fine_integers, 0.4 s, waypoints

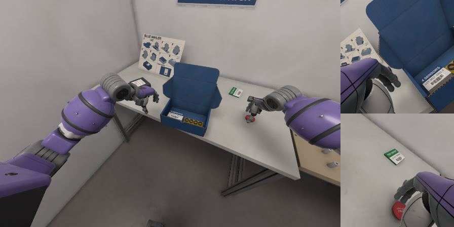R 611 -306 937, 0 1 -100, 96 -26 -1, 68, tips 15 5 124, 24 88 125, 7 89 125, -10 40 66. L 513 194 998, 13 -4 -99, -95 29 -14, 63, tips 15 -7 124, 24 -86 125, 6 -85 126, -10 -40 66. Base. Head 12 47. Camera 132 17 1381, 67 14 -73, 21 -98 0
61132,-30618,93660,-24906,-19029,6,6805,1460,548,12437,2394,8846,12550,670,8859,12542,-987,4012,6570,51313,19436,99783,-18195,24550,-1725,6311,1468,-730,12442,2362,-8551,12538,591,-8531,12564,-1000,-4033,6599,0,0,0,2106,8218

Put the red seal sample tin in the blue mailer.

66331,-36837,93110,-25106,-18883,-12,6835,1464,528,12435,2392,8864,12549,668,8876,12543,-988,4035,6533,51352,19454,99780,-18197,24556,-1728,6353,1473,-737,12444,2360,-8535,12537,589,-8546,12567,-1000,-4032,6608,18,2,1,2101,8217
